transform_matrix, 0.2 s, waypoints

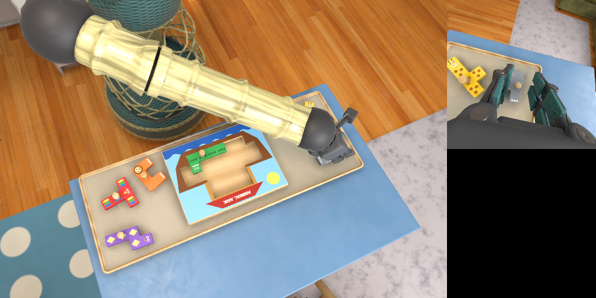R 931 -17 919, 22 53 -82, 93 -38 1, 40. Camera 959 -483 1694, -26 29 -92, 68 73 4
matrix: 0.303 0.927 0.221 0.931 0.757 -0.375 0.535 -0.017 0.579 0.005 -0.816 0.919; gripper: 0.040

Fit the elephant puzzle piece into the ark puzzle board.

matrix: 0.304 0.927 0.221 0.932 0.756 -0.376 0.535 -0.014 0.579 0.005 -0.815 0.914
